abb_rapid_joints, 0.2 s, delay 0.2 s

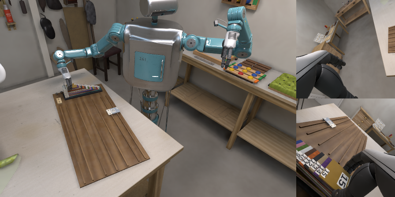R joints -27 39 54 88 84 -91 -81, 210 -564 99, 0 0 -100, 73 68 0, 52, tips 16 12 124, 20 79 125, 4 79 125. L joints 21 88 38 121 98 -106 32, 315 411 510, 0 0 -100, -100 0 0, 96, tips 15 12 123, 21 -106 124, 4 -106 125. Torso joints 381. Base. Camera 1312 241 937, -79 -15 -59, -23 97 5
T_ROB_R: MoveAbsJ [-27.0,38.8,54.0,88.1,84.5,-91.3,-81.5], vmax, fine, tool0;
T_ROB_R: g_MoveTo 52.0;
T_ROB_R: Set_thumb [15.7,12.2,124.2];
T_ROB_R: Set_index [19.8,79.1,125.1];
T_ROB_R: Set_middle [4.5,79.3,125.3];
T_ROB_L: MoveAbsJ [20.9,88.2,38.2,121.4,98.2,-106.0,31.8], vmax, fine, tool0;
T_ROB_L: g_MoveTo 96.0;
T_ROB_L: Set_thumb [15.1,12.0,123.1];
T_ROB_L: Set_index [21.2,-105.7,124.2];
T_ROB_L: Set_middle [4.1,-106.2,125.3];
Set_torso [381.0];
Set_base [0.0,0.0,0.0];

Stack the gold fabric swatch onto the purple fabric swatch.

T_ROB_R: g_MoveTo 56.9;
T_ROB_R: Set_thumb [15.5,9.3,124.2];
T_ROB_R: Set_index [19.4,81.7,125.2];
T_ROB_R: Set_middle [4.5,81.0,125.3];
